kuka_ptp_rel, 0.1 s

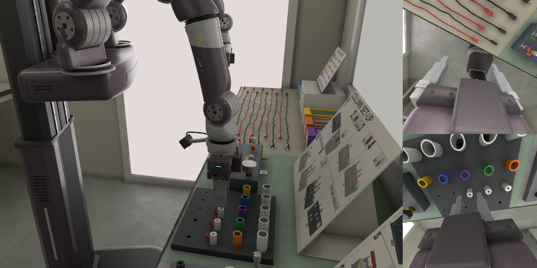R joints 29 37 53 75 2 15 -14, 379 -363 853, 1 0 -100, -28 -96 0, 32. L joints 5 31 24 98 0 26 -5, 444 219 984, 0 0 -100, 0 -100 0, 94. Torso joints 814. Base. Camera 294 -1039 1297, 5 92 -38, 100 -6 -1

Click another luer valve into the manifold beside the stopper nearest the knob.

R: PTP_REL {A1 -0.15, A2 1.99, A3 -0.10, A4 -1.29, A5 -0.85, A6 -0.49, A7 0.97}
L: PTP_REL {A1 0.03, A2 -0.01, A3 0.02, A4 0.03, A5 0.02, A6 -0.04, A7 -0.05}
